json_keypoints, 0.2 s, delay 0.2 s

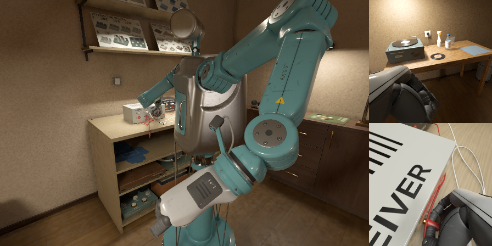R 181 -717 863, 58 -18 -79, -79 -36 -50, 0, tips 14 36 104, 19 57 108, 6 45 62. L 309 589 1024, 30 -51 -81, -86 -51 0, 0, tips 21 -44 80, 18 -48 125, 6 -44 75. Base. Camera 345 849 1276, -26 -92 -29, -96 27 1
{"right": {"points": [110.9, -695.9, 957.8, 188.7, -713.9, 867.7, 173.0, -721.1, 857.7], "thumb": [14.1, 35.9, 104.4], "index": [18.9, 56.6, 108.1], "middle": [6.0, 45.0, 62.4]}, "left": {"points": [273.1, 650.0, 1120.6, 300.0, 583.7, 1023.8, 317.2, 593.8, 1023.7], "thumb": [21.3, -44.2, 80.2], "index": [17.7, -47.7, 124.5], "middle": [5.7, -43.6, 75.0]}, "base": [0.0, 0.0, 0.000]}

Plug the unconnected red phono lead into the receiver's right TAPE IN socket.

{"right": {"points": [115.9, -705.1, 956.7, 194.0, -722.2, 866.6, 178.3, -729.6, 856.7], "thumb": [19.7, 50.4, 97.3], "index": [21.4, 40.5, 98.2]}, "left": {"points": [274.0, 648.5, 1121.4, 300.8, 582.4, 1024.4, 318.1, 592.5, 1024.3], "thumb": [21.5, -43.9, 80.3], "index": [17.3, -48.3, 124.3], "middle": [5.7, -43.6, 74.9]}}
